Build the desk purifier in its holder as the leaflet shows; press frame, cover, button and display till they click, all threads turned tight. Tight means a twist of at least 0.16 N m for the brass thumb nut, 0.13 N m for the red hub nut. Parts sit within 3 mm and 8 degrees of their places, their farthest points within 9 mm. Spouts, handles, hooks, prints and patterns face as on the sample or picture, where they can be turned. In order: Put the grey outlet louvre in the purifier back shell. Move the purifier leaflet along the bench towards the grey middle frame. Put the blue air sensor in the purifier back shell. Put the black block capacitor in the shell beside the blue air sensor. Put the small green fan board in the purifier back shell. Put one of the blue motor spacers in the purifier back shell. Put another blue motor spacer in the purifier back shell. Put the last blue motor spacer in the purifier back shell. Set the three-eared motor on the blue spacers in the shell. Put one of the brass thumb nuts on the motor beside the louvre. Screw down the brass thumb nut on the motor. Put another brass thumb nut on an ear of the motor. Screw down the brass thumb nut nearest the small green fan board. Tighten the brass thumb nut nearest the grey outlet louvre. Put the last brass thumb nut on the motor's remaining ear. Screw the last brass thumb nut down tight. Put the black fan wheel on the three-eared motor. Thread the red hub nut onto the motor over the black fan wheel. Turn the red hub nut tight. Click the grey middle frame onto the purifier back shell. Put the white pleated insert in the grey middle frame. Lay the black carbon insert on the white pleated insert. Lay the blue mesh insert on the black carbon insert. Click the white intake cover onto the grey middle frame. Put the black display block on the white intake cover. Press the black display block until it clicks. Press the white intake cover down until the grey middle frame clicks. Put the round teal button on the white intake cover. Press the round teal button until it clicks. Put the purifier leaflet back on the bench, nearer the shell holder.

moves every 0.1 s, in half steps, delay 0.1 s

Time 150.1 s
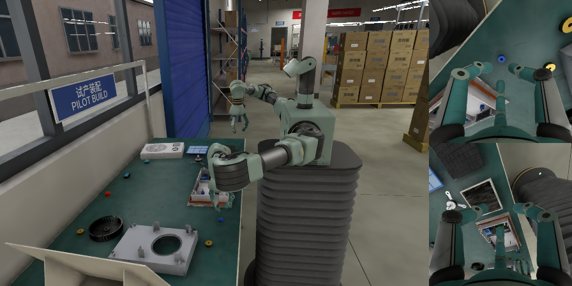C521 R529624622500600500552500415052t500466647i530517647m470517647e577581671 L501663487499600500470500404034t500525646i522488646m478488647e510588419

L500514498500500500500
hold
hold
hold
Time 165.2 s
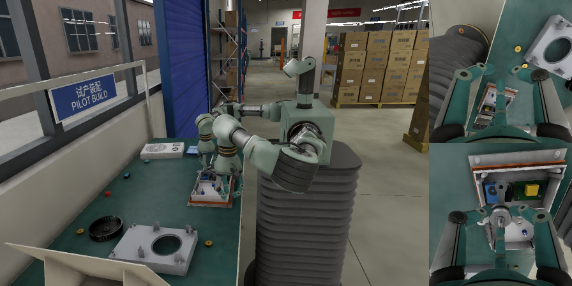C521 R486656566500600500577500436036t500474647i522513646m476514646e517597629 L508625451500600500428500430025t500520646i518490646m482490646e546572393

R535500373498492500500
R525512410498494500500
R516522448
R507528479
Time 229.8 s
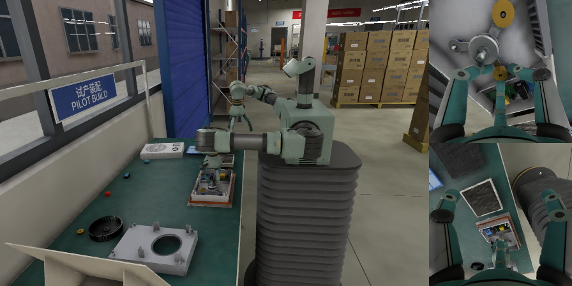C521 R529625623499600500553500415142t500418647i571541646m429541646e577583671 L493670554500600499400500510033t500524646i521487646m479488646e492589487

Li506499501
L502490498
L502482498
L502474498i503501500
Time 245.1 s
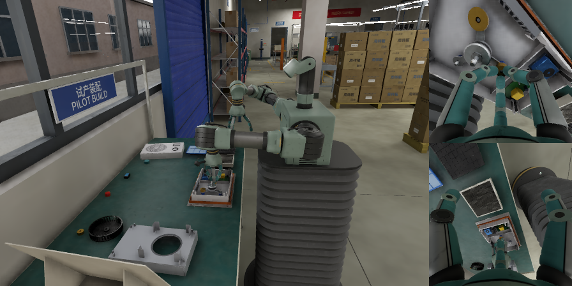C521 R529625623499600500553500415142t500418647i571541646m429541646e577583671 L494668554501600500408501539011t500514646i511493646m488493646e492585487

L500498498500352502500t500496498i494504497m506504497
L500498498498352502500t500492496i490507494m511506494
L500498498500352500500t500490495i486508492m514508492
L500498496500350500500t500489495i486509492m515509492
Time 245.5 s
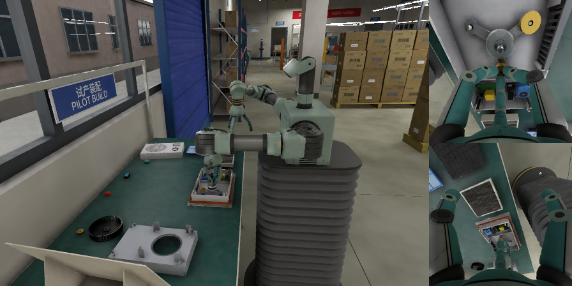C521 R529625623499600500553500415142t500418647i571541646m429541646e577583671 L494668554500600500409500458011t500514646i511493646m488493646e492590486

L500498496500350500500
L500498496498352500500t500490495e503550494
L500498496498352500500t500491495i488508492m513508492
L501498496498354500500t500493497i490506494m510507494
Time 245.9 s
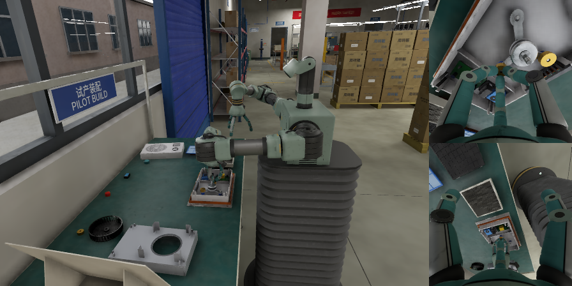C521 R529625623499600500553500415142t500418647i571541646m429541646e577583671 L494667554500600500461500408010t500513646i511493647m489493647e492597484

L501502494500376500500t500496498i493505496m507505496e508556497
L503510494500420500500
L503514494500482500500t500497499i494504497m505504497
L503514494498552500500i495503497
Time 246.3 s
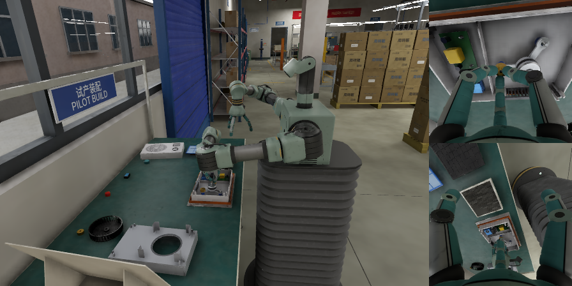C521 R529625623499600500553500415142t500418647i571541646m429541646e577583671 L493668554500600501533500406011t500513646i512493647m489492647e493605483

L503514494498606500500i494504497
L501514496498636500500t500497498m506504497
L501514496498648500500t500496498i493505496m507505496
L501514494498650500500t500495498i492506496m509506496
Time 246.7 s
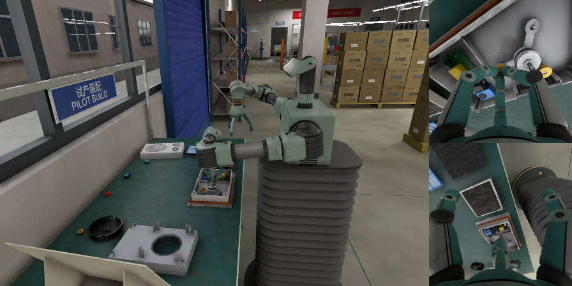C521 R529625623499600500553500415142t500418647i571541646m429541646e576583671 L494668554500600500481500402011t500513646i511492646m488493646e492602484

L501512494500652500500t500492497i489507494m512507494
L501512494500652498500t500489494i485509491m515509491
L501512496498652498500t500490495i486509492
L501512496498652500500t500491495i487509492m514509492
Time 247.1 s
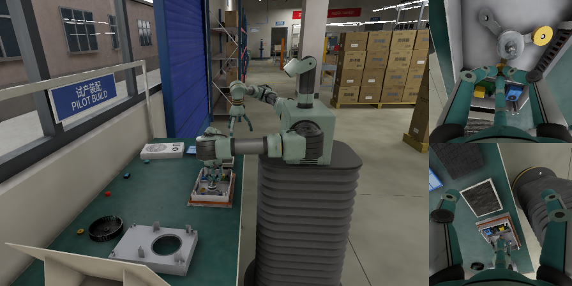C521 R529625622499600500553500415142t500418647i571541646m429541646e576583671 L494668554500600500414500448011t500513646i511492646m488493646e492595484

L501512496500652500500
L501512496500652500500
L501512496500650500500t500489495i485509491m515509491
L502512498500650500500t500488494i484510490m517510490
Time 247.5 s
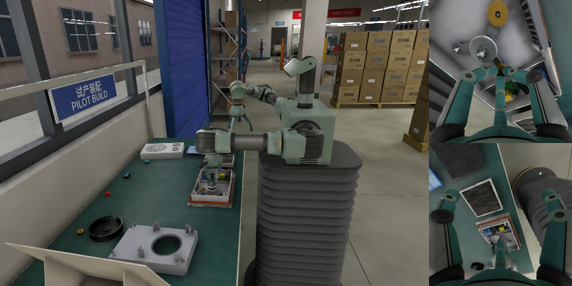C521 R529625622499600500553500415142t500418647i571541646m429541646e576583671 L494668554500600500404500529011t500513646i511493646m488493646e492589486

L502512498500652500500i483510490
L502512498500652500500
L502512498500652500500
L502512498500652500500
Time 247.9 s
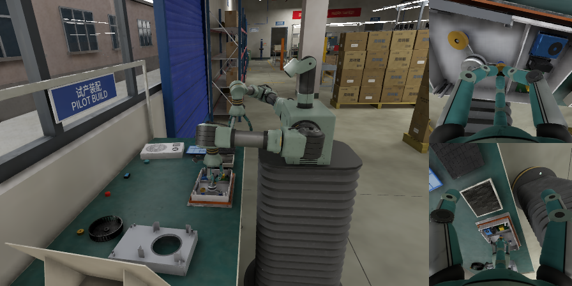C521 R529625622499600500553500415142t500418647i571541646m429541646e577583671 L493668554500600500456500590011t500513646i511493646m488493646e492584488

L504512498500652500500
L504512498500652500500
L504512498500652500500
L504512498500652498500
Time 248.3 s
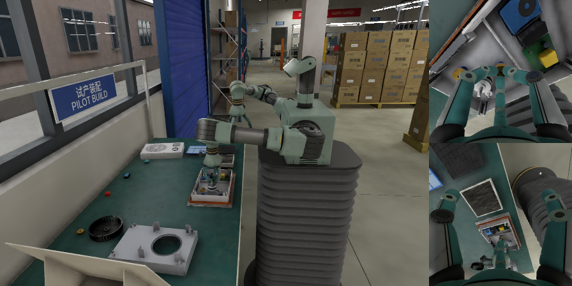C521 R529625623499600500553500415142t500418647i571541646m429541646e577583671 L493668554500600500537500593011t500513646i511493646m488493646e493580490

L506512497500652498500
L506512497500652498500
L506512497500652498500i484510490m516510490
L505512495500652498500
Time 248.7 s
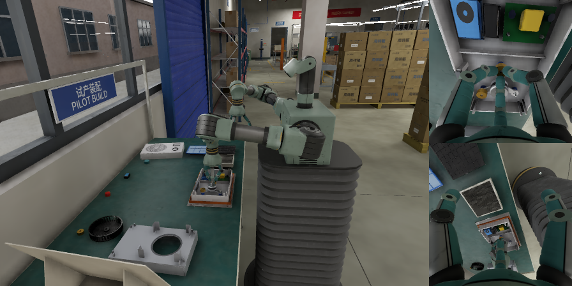C521 R529625623499600500553500415142t500418647i571541646m429541646e577583671 L493668554500600500594500535011t500513646i511493646m488493646e493577491

L505512495500652498500
L505512495500652498500
L505512495500652500500
L505512493500652500500
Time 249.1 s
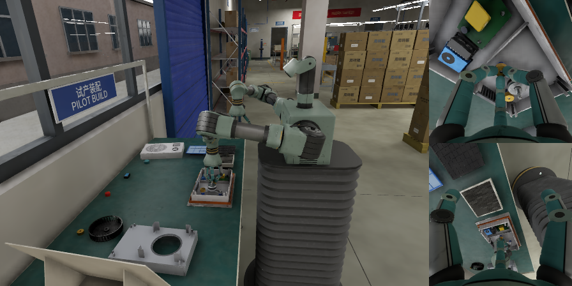C521 R529625623499600500553500415142t500418647i571541646m429541646e577583671 L493668554500600500589500454011t500513646i511493646m488493646e494575492

L505512493500630498500
L503512494498586498500
L503512494498544498500
hold
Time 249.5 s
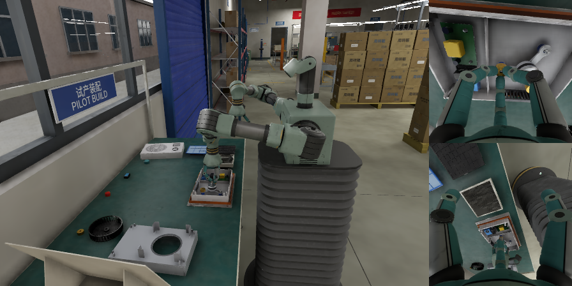C521 R529625623499600500553500415142t500418647i571541646m429541646e576583671 L493668554500600500542500409011t500513646i511493646m488493646e494573493

hold
hold
L503504494
L503498494500494500500
L503498494500458500500
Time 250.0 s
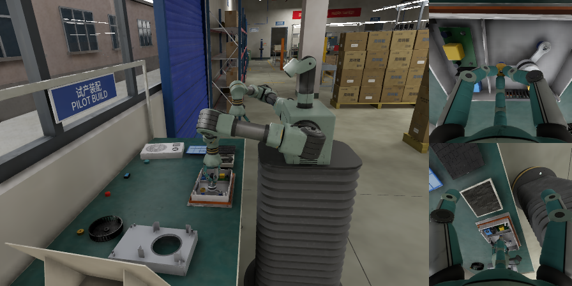C521 R529625623499600500553500415142t500418647i571541646m429541646e576583671 L493668554500600500539500408011t500513646i511493646m488493646e494573493

L503498494500416500500
L503498494498382500500
L503498494498368500500
L503498494498362500500t500489495i485509491m515510491
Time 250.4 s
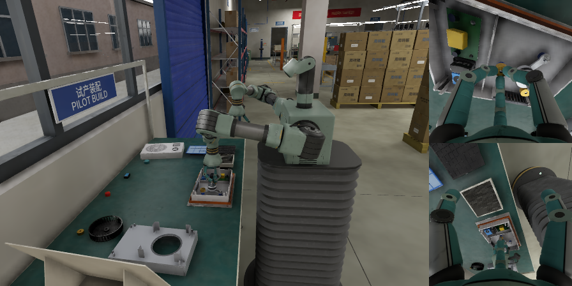C521 R529625623500600500553500415142t500418647i571541646m429541646e576583671 L493668554500600500562500421011t500513646i512493646m489493646e494573493

L505498493500362500500
L505498495500360500500
L505498495500360498500t500491495i487508492m513509492
L505498495500360498500t500492496i488507493m511508493
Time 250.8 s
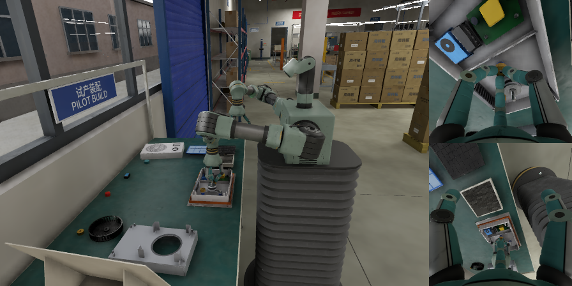C521 R529625623499600500553500415142t500418647i571541646m429541646e577583671 L493668554500600500599500486011t500513646i512493646m489492646e494575492

L505498495500362498500t500493496i490506494m510507494
L506498497500362500500t500494497i490506495m509506495
L506498497500362500500i491506495
L506498497500362500500i491505495m508506495
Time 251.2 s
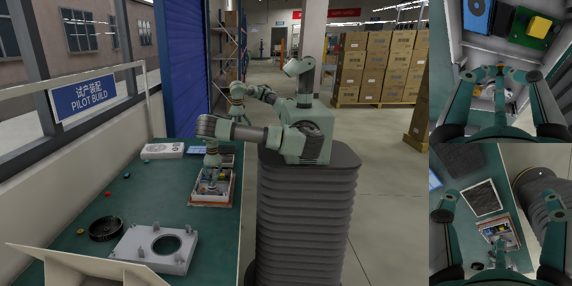C521 R529625623499600500553500415142t500418647i571541646m429541646e577583671 L493668554500600500580500560011t500513646i512493646m489493646e493577490

L504498498500362500500t500495497
L504498498500362500500
L504498500500360500500
L504498500500360500500t500492496i489506494m510507494
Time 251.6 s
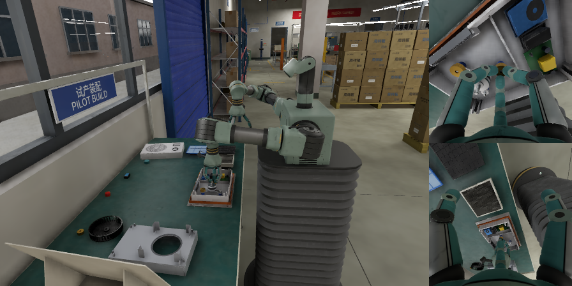C521 R529625622499600500553500415142t500418647i571541646m429541646e577583671 L493668554500600500505500600011t500513646i512493646m489493646e493580489

L502498500500360500500t500491496i487507493m513508493
L502498500500362500500t500490495i486508492m513508492
L502498498500362500500
L502498498500362500500
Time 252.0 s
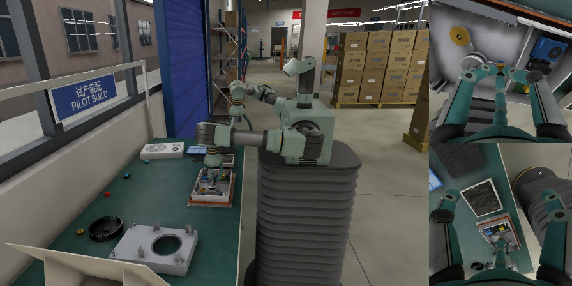C521 R529625622499600500553500415142t500418647i571541646m429541646e577583671 L494668554500600499433501575011t500513646i512493646m489493646e492584488

L502498498500362500500t500491496i487507493m512508493
L500498498500360500500i488507493
L500498498500360502500t500492496m511507493
L500498498500360502500i489506494m511507494
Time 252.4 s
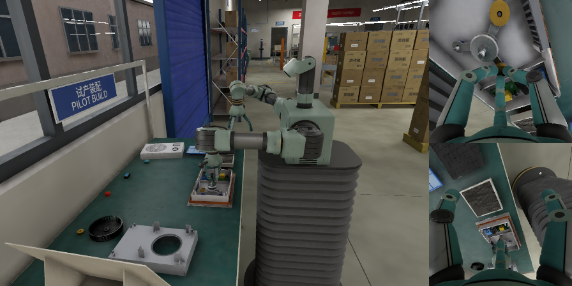C521 R529625623499600500553500415142t500418647i571541646m429541646e577583672 L494668554501600500400501507011t500513646i512493646m489493646e492588487

L501498496500362502500t500493497i490506495m510506495
L500500496500362500500t500494497m509506495
L501502496500368500500i491505495
L501510496500404500500t500495498i492505496m508505496
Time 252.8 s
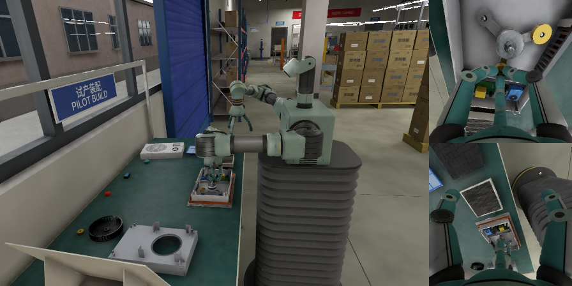C521 R529625623499600500553500415142t500418647i571541646m429541646e577583671 L494668554500600500424500434011t500513646i511493647m489493647e492593485

L501520496498446500500t500496498i493504496m506505496
Lt500497498i494504496
Li494504497m505504497
L501520494t500495498i492505496m508505496
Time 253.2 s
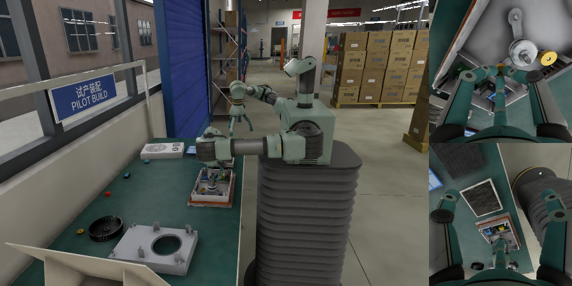C521 R529625622499600500553500415142t500418647i571541646m429541646e577582671 L494668554500600500458500409011t500513646i512493646m489493646e492597485

Lt500490496i486508493m513509493
Lt500484492i479512487m521513487
Lt500483491i478513485m522514485
L501520494500524500500t500484491i478513486m521513486
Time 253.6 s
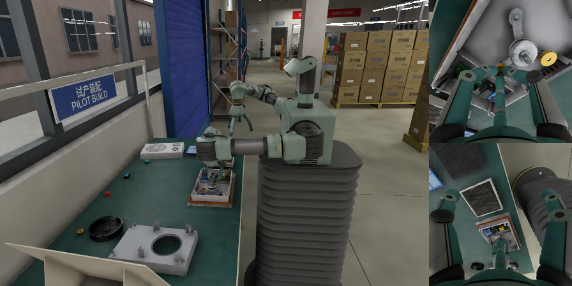C521 R529625622499600500553500415142t500418647i571541646m429541646e576583671 L493668554500600500459500409011t500513646i512493646m489492646e492597485

L501520494500566500500t500485492i479512487m520513487
L501520494500606500500i480512487m520512487
L501520494498630500500t500486492
L501520496498638500500i481512488m519512488
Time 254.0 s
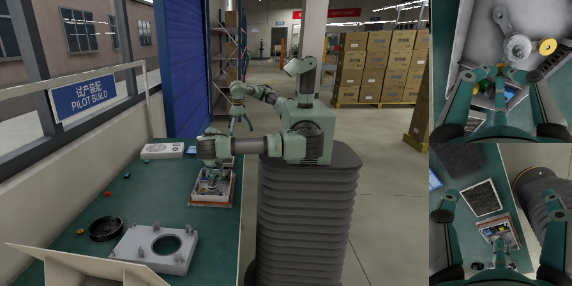C521 R529625622499600500553500415142t500418647i571541646m429541646e576583671 L494668554500600501430500429011t500513646i512493646m489492646e492595485

L501520496498642500500t500486493
L501520496498642500500t500485492i480512487m520512487
L500520496498642500500
L500520496500642500500
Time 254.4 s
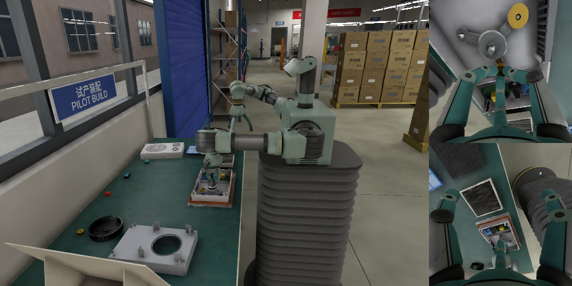C521 R529625622499600500553500415142t500418647i571541646m429541646e576583671 L494668554500600500401500488011t500513646i512493646m489493646e492589486

L501520496500642500500
L502520498500642500500
L502520498500642500500
L502520498498642500500
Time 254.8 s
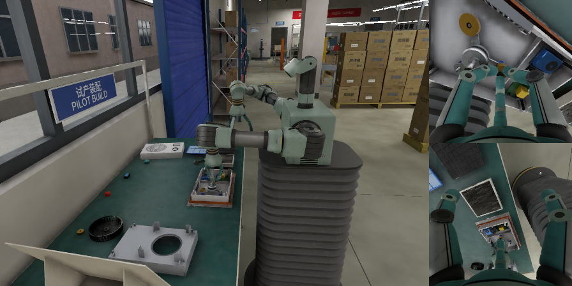C521 R529625622499600500553500415142t500418647i571541646m429541646e576583671 L493668554500600500427500569011t500513646i512493646m489493646e492585488

L502520498500642500500
L502520498500642500500
L504520498500642500500
L504520498500642500500
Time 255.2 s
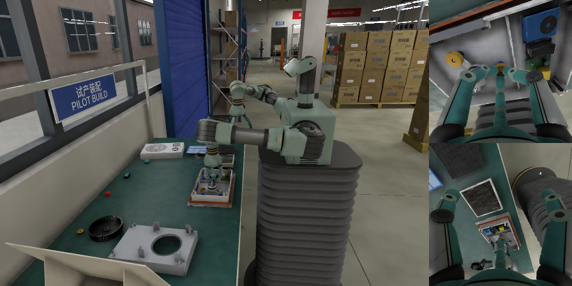C521 R529625622499600500553500415142t500418647i571541646m429541646e577583671 L493668554500600500496500600011t500513646i512493646m488493646e492581489

L504518498500642500500
L504518498500642498500
L506518497500642498500i479513486m521513486
L506518497500642498500
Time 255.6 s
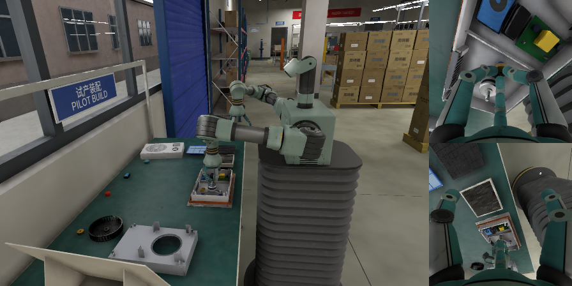C521 R529625623499600500553500415142t500418647i571541646m429541646e577583671 L493668554500600500568500574011t500513646i512493646m488493646e493578491

L506518497500642500500
L506518497500642500500
L505518495500642500500
L505518495500642498500
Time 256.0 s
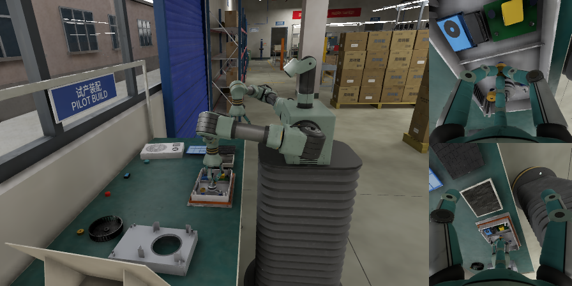C521 R529625623499600500553500415142t500418647i571541646m429541646e577583671 L493668554500600500600500505011t500513646i512493646m488493646e494575492

L505518495500642498500
L505518495500642498500
L505518493500642500500
L505518493500620500500
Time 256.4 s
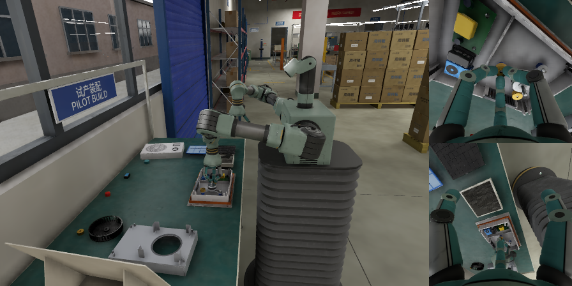C521 R529625623499600500553500415142t500418647i571541646m429541646e576583671 L493668554500600500581500441011t500513646i512493646m488493646e494573493

L505518493498578500500
L503518494498538498500
hold
hold
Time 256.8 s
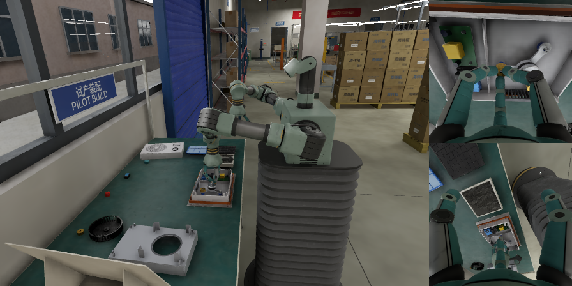C521 R529625623499600500553500415142t500418647i571541646m429541646e576583671 L493668554500600500540500409011t500513646i512493646m489493646e495572494

hold
L503508494
L503500494500494500500i480512487m520512487
L503498494500458500500t500491495i486509491m514509491
L503498494500418500500t500501499i498502498m502502498
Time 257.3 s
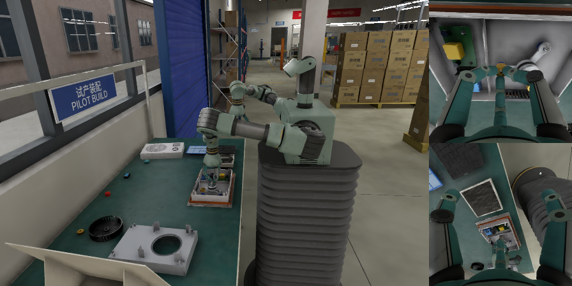C521 R529625623499600500553500415142t500418647i571541646m429541646e576583671 L493668554500600500542500409011t500513646i512493646m489493646e495572494

L503498494500384500500t500509501i507496501m493497501
L505498493500370498500t500510501i508495501m491496501
L505498495500364500500i509494501m490495501
L504498498500364500500i504497500m495497500
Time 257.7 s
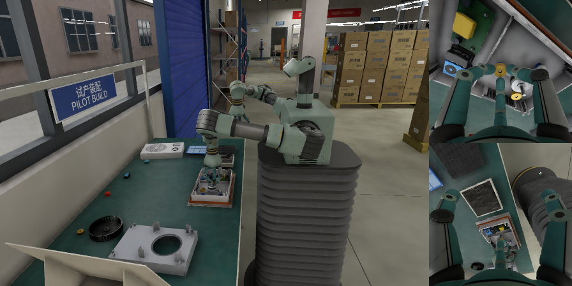C521 R529625622499600500553500415142t500418647i571541646m429541646e576583671 L493668554500600500586500450025t500522646i518490646m483490646e494573493

L502498500498362500500i501499500m499499500
L502498500500362500500
L502498498500362500500i499501500
L503500496500364500500m497503501
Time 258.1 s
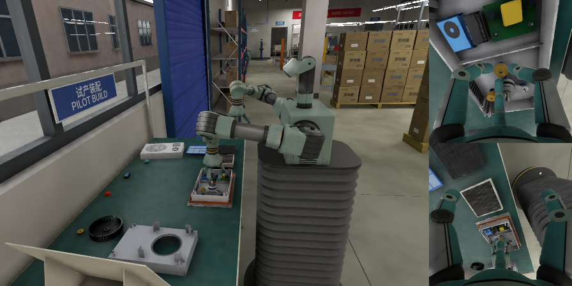C521 R529625623499600499553500415142t500418647i571541646m429541646e577583671 L493668554500600500597500524029t500523646i520488647m484487646e494575492

L505500493500364500500t500499500m495502501
L505500493500362500500m493501502
L503500496500362500500
L502498498500362500500m499499500
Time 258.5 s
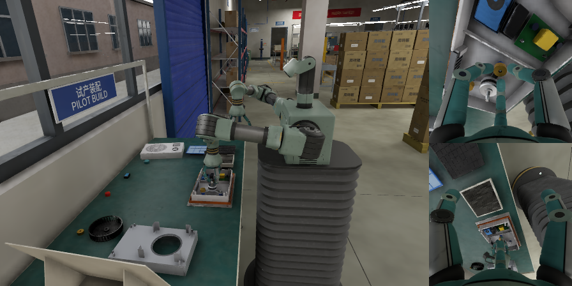C521 R529625622499600500553500415142t500418647i571541646m429541646e577583671 L494668554500600500553500585029t500523646i519489646m480490647e493577491

L500498498500362500500
L502498500500370502500
L502500498500406500500m501499500
L502504498500448500500
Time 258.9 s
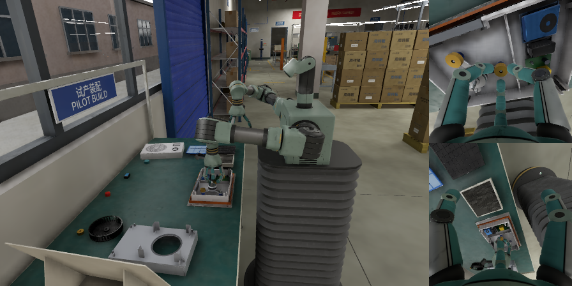C521 R529625623499600500553500415142t500418647i571541646m429541646e577583671 L493668554500600500481500598029t500522646i519489646m480489646e493580490

L502508498
L502514498
L502514498
L502514498
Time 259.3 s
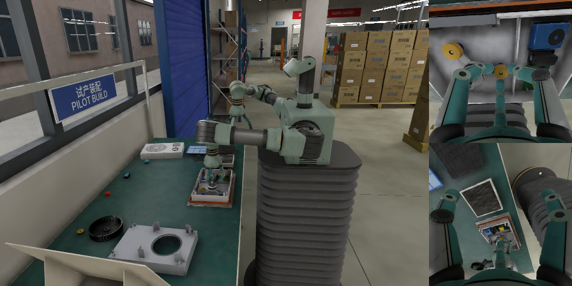C521 R529625623499600500553500415142t500418647i571541646m429541646e577583671 L493670554501600500466501594029t500522646i520489646m480488647e492582489

hold
Li500498500
hold
Lt500496500i496501500m503502500
Lm504503500
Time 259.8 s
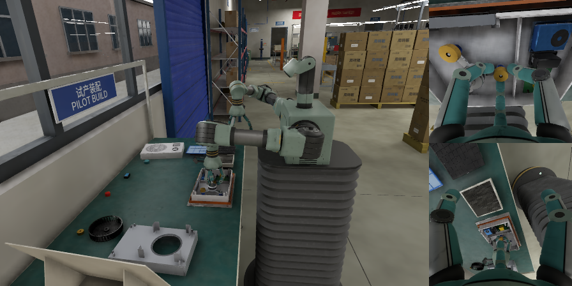C521 R529625623499600500553500415142t500418647i571541646m429541646e577583671 L493671554501600499467501594029t500522646i520490646m480488647e492583490

Lt500495500m504503500
Lt500501500i495502500m504503500
Lm500500499
Li495502500
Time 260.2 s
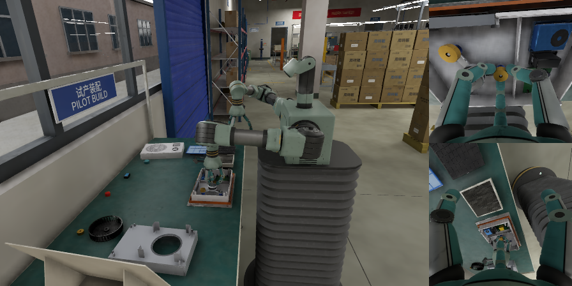C521 R529625623499600500553500415142t500418647i571541646m429541646e577583671 L493671554501600500467501594023t500520647i517491647m483490647e492583490

Lt500488496i488505494m513507494
Lt500480491i478511486m524513487
Lt500477488i474514481m528516482
Lt500476486i471515478m529517479
Lt500475485i468516475m531518476
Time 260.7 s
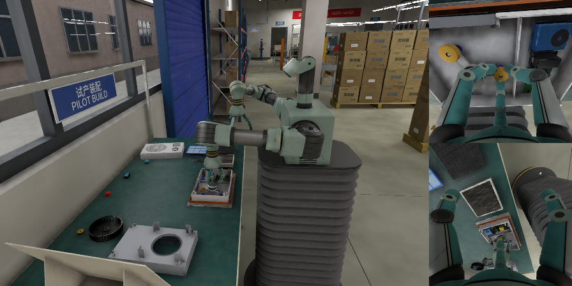C521 R529625623499600500553500415142t500418647i571541646m429541646e577583671 L493672554501600500467501594019t500518646i515493647m485491646e492583490

hold
hold
L502496498500520500500i469516477
L502496498500542500500
L502496498500560500500i468516476
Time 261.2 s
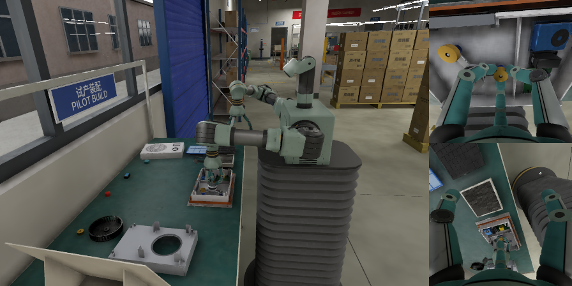C521 R529625623499600500553500415142t500418647i571541646m429541646e577583671 L493672554501600499468501595018t500518646i515493646m485492646e492583490

L502496498502566500500
L502496498502568500500
L502496498502568500500
L502496498500568500500t500476486i469517476m532516477
